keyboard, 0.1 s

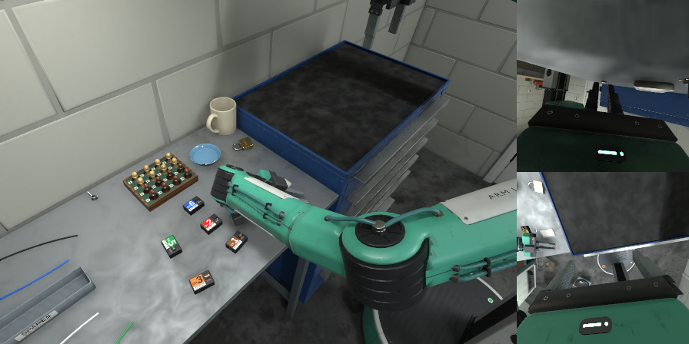R 298 303 746, 0 100 0, 70 0 72, 110. L 123 626 507, 83 51 24, -27 -1 96, 15. Camera 1545, 2 72 69, 100 -3 0

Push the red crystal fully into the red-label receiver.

L> d1 f2
